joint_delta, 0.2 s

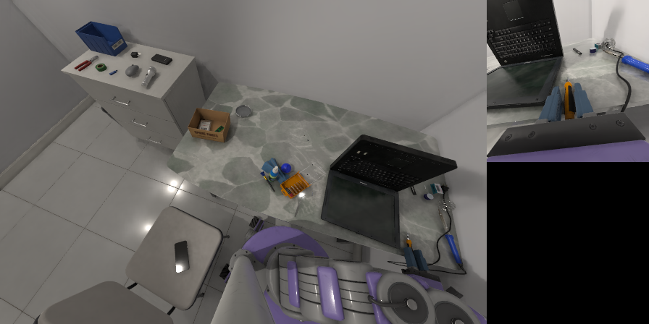R joints 60 28 19 18 61 29 22, 380 -442 19, 94 28 -18, 29 -96 1, 27. Torso joints 18. Base. Camera 24 169 797, 38 25 -89, 54 -84 0

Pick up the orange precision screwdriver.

R474518503489552527488500 B500500500
